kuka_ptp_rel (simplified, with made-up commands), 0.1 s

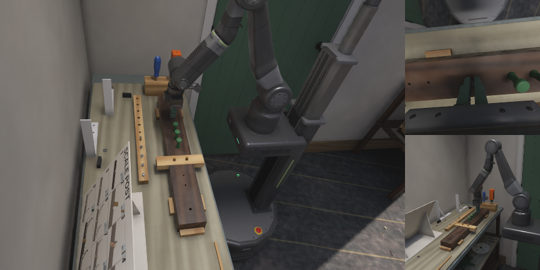R joints 0 37 108 0 34 0, 447 -67 86, 0 0 -100, 0 100 0, 7. Torso joints 522. Base. Camera 645 829 871, -27 -67 -69, -96 21 17

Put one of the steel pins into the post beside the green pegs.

PTP_REL {A1 -0.01, A2 0.33, A3 0.07, A4 0.00, A5 -0.40, A6 0.02}
GRIP(0.3)
